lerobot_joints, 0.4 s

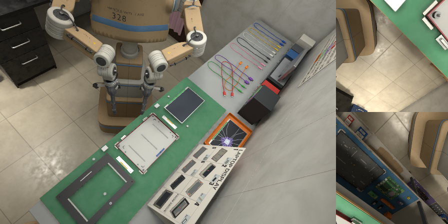R joints 95 5 -111 78 -63 10 -15, 422 -69 68, 1 14 -99, -100 0 -1, 126, tips 0 -85 140, 0 84 140. L joints 90 6 -102 76 -71 5 -19, 419 72 69, 0 -14 -99, 100 0 0, 126, tips 0 85 139, 0 -85 140. Torso joints 555. Base. Camera 1013 -25 1012, -47 22 -85, 7 98 21
{"right_j1.pos": 95.2, "right_j2.pos": 4.8, "right_j3.pos": -110.7, "right_j4.pos": 78.1, "right_j5.pos": -62.8, "right_j6.pos": 10.3, "right_j7.pos": -14.8, "right_grip.pos": 100, "right_thumb_x.pos": 0.0, "right_thumb_y.pos": -84.9, "right_thumb_z.pos": 140.2, "right_index_x.pos": 0.0, "right_index_y.pos": 84.4, "right_index_z.pos": 140.2, "left_j1.pos": 90.5, "left_j2.pos": 6.4, "left_j3.pos": -101.7, "left_j4.pos": 76.3, "left_j5.pos": -71.0, "left_j6.pos": 5.2, "left_j7.pos": -19.1, "left_grip.pos": 100, "left_thumb_x.pos": 0.0, "left_thumb_y.pos": 85.2, "left_thumb_z.pos": 139.4, "left_index_x.pos": 0.0, "left_index_y.pos": -84.9, "left_index_z.pos": 140.1, "t1.pos": 555.2, "forward.pos": 0.0, "left.pos": 0.0, "turn_left.pos": 0.0}

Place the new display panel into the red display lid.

{"right_j1.pos": 95.2, "right_j2.pos": 4.7, "right_j3.pos": -110.8, "right_j4.pos": 77.7, "right_j5.pos": -62.7, "right_j6.pos": 10.4, "right_j7.pos": -15.1, "right_grip.pos": 100, "right_thumb_x.pos": 0.0, "right_thumb_y.pos": -85.1, "right_thumb_z.pos": 140.0, "right_index_x.pos": 0.0, "right_index_y.pos": 84.7, "right_index_z.pos": 140.1, "left_j1.pos": 90.5, "left_j2.pos": 6.2, "left_j3.pos": -101.8, "left_j4.pos": 75.8, "left_j5.pos": -71.0, "left_j6.pos": 5.4, "left_j7.pos": -19.3, "left_grip.pos": 100, "left_thumb_x.pos": 0.0, "left_thumb_y.pos": 84.6, "left_thumb_z.pos": 139.6, "left_index_x.pos": 0.0, "left_index_y.pos": -85.5, "left_index_z.pos": 140.2, "t1.pos": 555.2, "forward.pos": 11.0, "left.pos": 0.2, "turn_left.pos": 4.3}
